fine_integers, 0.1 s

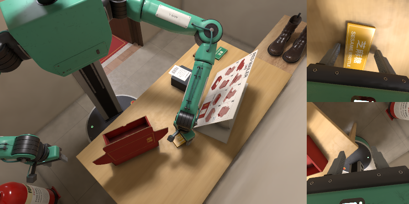R 400 -317 173, 0 0 -100, -33 -94 0, 60. L 572 238 21, 0 -1 -100, -100 1 0, 81. Base. Camera 828 -21 994, -46 22 -86, 54 84 -8
39961,-31712,17339,30970,-5257,-21,6017,57242,23779,2107,22061,-22296,38,8095,0,0,0

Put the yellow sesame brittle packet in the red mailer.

39975,-31705,17335,30952,-5269,-39,6017,57252,23825,1545,22118,-22354,22,7795,-12,0,-4
